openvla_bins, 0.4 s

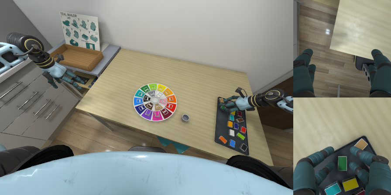R 511 46 633, -26 19 95, 79 -53 32, 31, tips 19 -24 131, 19 23 131, -19 23 131, -19 -24 131. L -423 -72 532, 0 53 85, 100 4 -3, 112, tips 19 66 131, 19 -66 131, -19 -66 131, -19 66 131. Base. Camera 611, 0 -52 -85

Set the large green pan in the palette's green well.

128 133 136 128 128 128 70 128 128 128 128 128 128 128 128 128 128 128 128 128 128 128 128 128 128 255 128 128 128 128 128 128 128 128 128 128 128 128 128 128 128
